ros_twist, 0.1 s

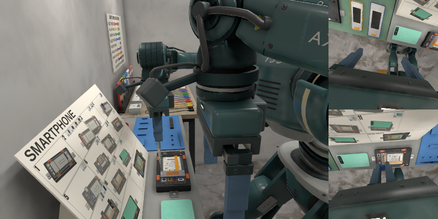R 392 21 975, 0 1 -100, 17 -99 -1, 13. L 301 315 1051, 0 0 -100, 0 -100 0, 110. Base. Camera 368 562 1248, 1 -94 -35, -100 1 -5

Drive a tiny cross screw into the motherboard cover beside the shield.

right_twist: {linear: {x: 0.000, y: -0.002, z: -0.010}, angular: {x: 0.01, y: 0.00, z: 2.09}}
right_gripper: {position: 0.000}
left_twist: {linear: {x: 0.000, y: 0.000, z: 0.000}, angular: {x: 0.00, y: 0.00, z: 0.00}}
left_gripper: {position: 0.110}
cmd_vel: {linear: {x: 0.000, y: 0.000}, angular: {z: 0.00}}
